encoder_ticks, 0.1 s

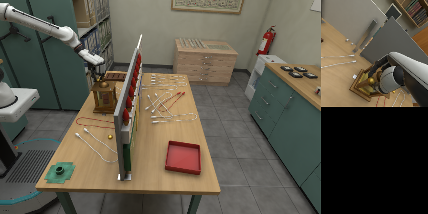R joints -15 6 109 -35 37 22, 645 114 193, 1 -9 -100, 100 -1 1, 0, tips 4 51 176, 40 80 177, 9 63 99, -14 59 89, -31 58 80. Torso joints 471. Base. Camera 993 -990 753, 5 82 -57, 100 -2 6
1882,2112,3288,1646,2473,2298,0,4,51,176,40,80,177,9,63,99,-14,59,89,-31,58,80,471,0,0,2048

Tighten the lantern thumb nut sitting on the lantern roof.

1881,2112,3288,1645,2473,2298,0,14,58,176,35,71,175,9,63,99,-14,59,89,-31,58,79,471,0,0,2048
